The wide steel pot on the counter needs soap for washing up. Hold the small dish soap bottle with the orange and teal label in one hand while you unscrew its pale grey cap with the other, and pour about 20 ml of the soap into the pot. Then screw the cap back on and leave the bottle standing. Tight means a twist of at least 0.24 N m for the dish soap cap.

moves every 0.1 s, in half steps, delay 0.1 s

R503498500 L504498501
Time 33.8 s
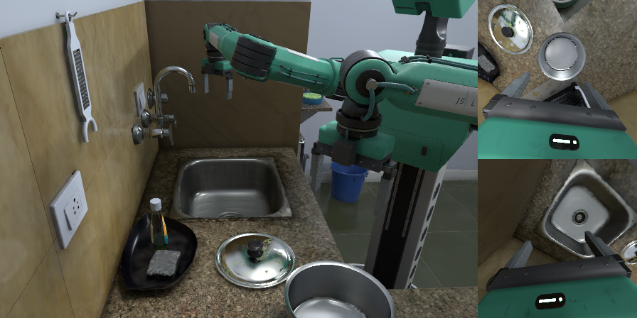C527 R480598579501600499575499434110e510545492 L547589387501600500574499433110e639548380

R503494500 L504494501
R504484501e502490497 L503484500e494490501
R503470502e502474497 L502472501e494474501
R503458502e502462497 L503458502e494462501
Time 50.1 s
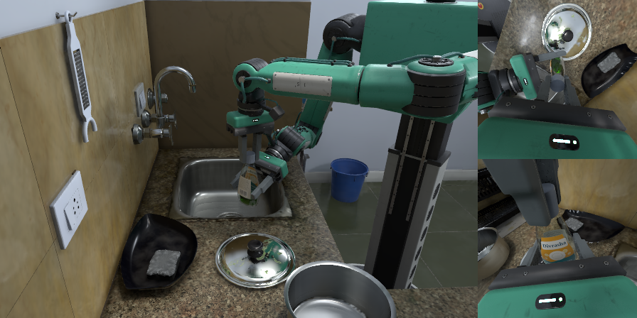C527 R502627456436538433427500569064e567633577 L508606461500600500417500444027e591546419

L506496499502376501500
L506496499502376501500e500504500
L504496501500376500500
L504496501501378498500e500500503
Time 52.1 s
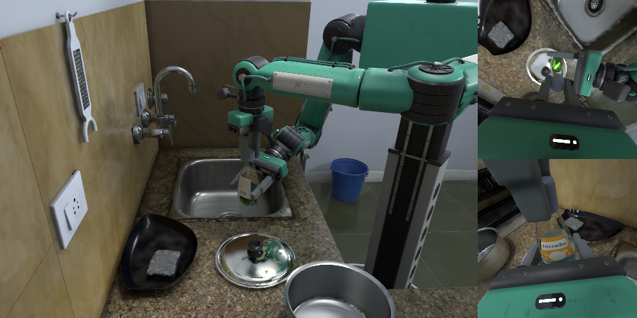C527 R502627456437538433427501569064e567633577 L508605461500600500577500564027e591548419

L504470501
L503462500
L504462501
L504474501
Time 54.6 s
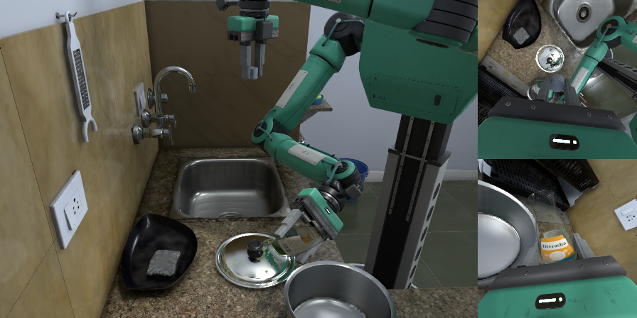C527 R526626397433539436440421514064e526611517 L508552461500600500577500564027e592513423

R492506487538494536500e465426439 L503498500
R492504490535496534500e476434444
R494504491529496528500e486446451
R496502495519498518500e492460465
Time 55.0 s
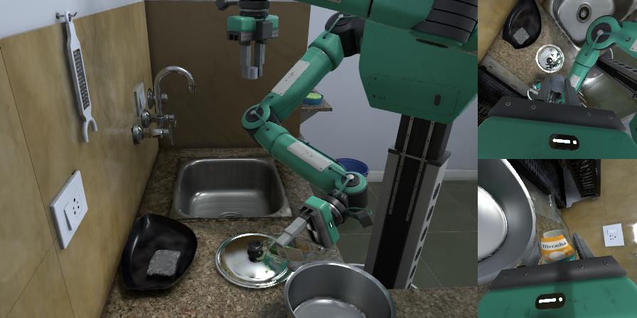C527 R524628394426535443464407489064e518596505 L508552461500600500577500564027e591513423

R500500497512498511500
Re499486487
hold
R504498501500500500500
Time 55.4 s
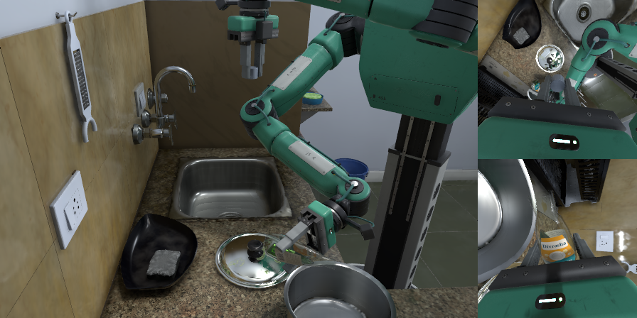C527 R523628393423534446474406479064e516590500 L508552461500600499577500564027e592513423

hold
L504498501
hold
R502496501502500504500
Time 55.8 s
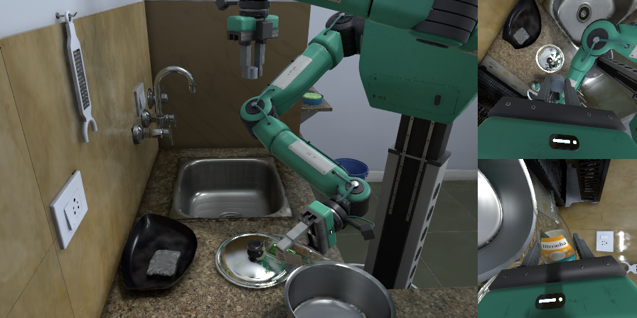C527 R523628393423534446473406479064e516590500 L508552461500600499577500564027e592513423

R502496501507500507500e501490488
R502496501511500512500e498476479
R502496501514500515500e497462469
R500498503515500518500e499454463
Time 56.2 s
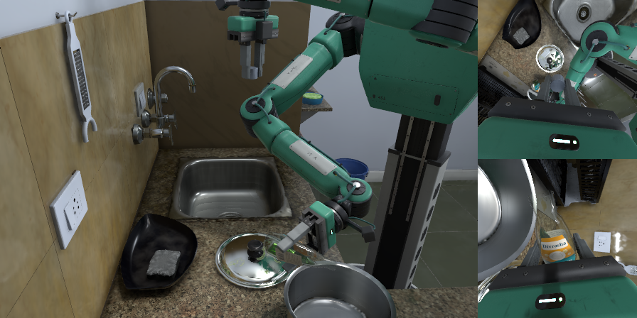C527 R523628393422532447478406475064e516587498 L508552461500600499577500564027e592513423

R502498501515500520500e504452459
R503498500515500520500e510456458
R503496500515502520500e514460459
R504496501513502519500e516466463
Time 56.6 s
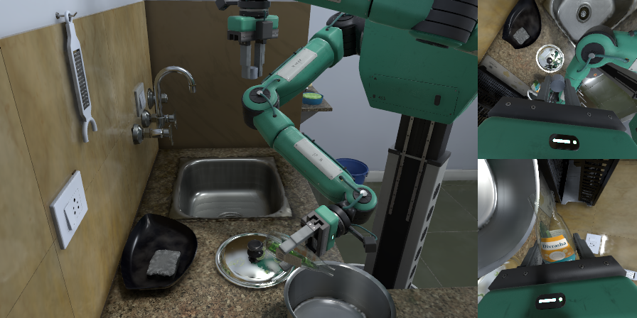C527 R522628393417526450493407464064e517576488 L508552461500600499577500564027e592513423

R504496501511500515500e515472469
R503496500508500510500
hold
hold
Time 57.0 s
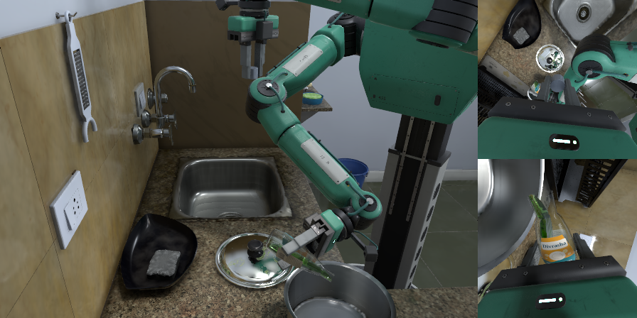C527 R523628393415521452502409458064e519572484 L508552461500600500577500564027e591513423

hold
hold
hold
hold
